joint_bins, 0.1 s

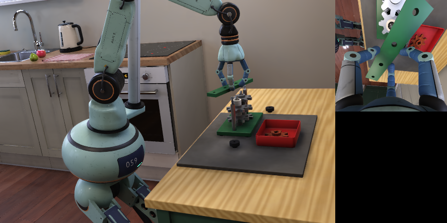R joints -32 8 102 -7 61 43, 373 224 207, 0 0 -100, 99 -15 0, 46, tips 0 -36 147, 25 15 146, -25 15 146. Torso joints 161. Base. Camera 1054 -973 587, -61 73 -31, 79 60 -12

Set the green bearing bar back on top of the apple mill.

119 134 123 126 128 118 56 128 128 128 128 128 128 128 128 128 128 128 128 128
